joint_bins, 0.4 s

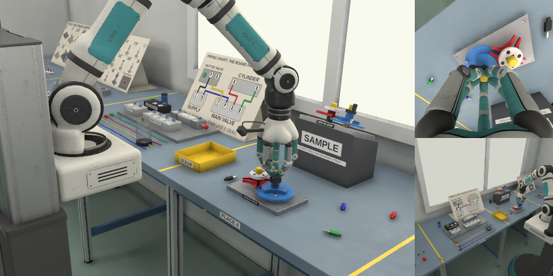R joints 24 26 110 -1 44 -33, 515 -208 91, 0 -1 -100, 99 16 0, 14, tips 0 -13 146, 13 -4 146, 9 12 146, -10 13 146, -14 -4 146. Torso joints 639. Base. Camera -332 -980 590, 58 74 -34, 79 -62 1

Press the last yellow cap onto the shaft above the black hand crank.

128 132 128 128 124 128 0 128 128 128 128 128 128 128 128 128 128 128 128 128 128 128 128 128 128 128
